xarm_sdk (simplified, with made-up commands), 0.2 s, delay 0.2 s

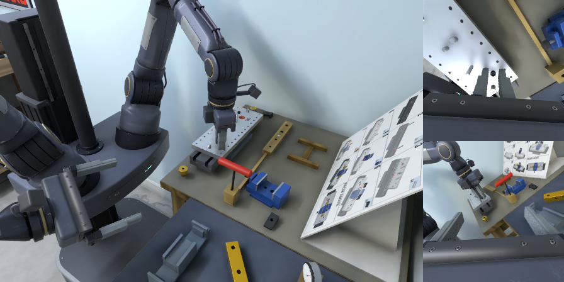R 395 -207 149, 34 93 -17, 83 -38 -40, 110. L 424 110 73, 0 1 -100, 69 -72 -1, 17. Base. Camera 729 -433 547, -42 68 -60, 84 54 2
right.set_servo_cartesian([395.4, -207.4, 149.3, -113.0, -63.9, 0.8])
right.set_gripper_position(850)
left.set_servo_cartesian([423.8, 109.6, 72.8, -179.7, -0.3, 44.0])
left.set_gripper_position(131)
base.move(0.0, 0.0, 0.0)

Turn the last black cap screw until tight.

right.set_servo_cartesian([395.4, -207.4, 149.3, -113.0, -64.0, 0.8])
left.set_servo_cartesian([423.5, 109.6, 73.8, -180.0, -0.6, 87.2])
left.set_gripper_position(0)
base.move(-0.2, -0.1, 0.0)
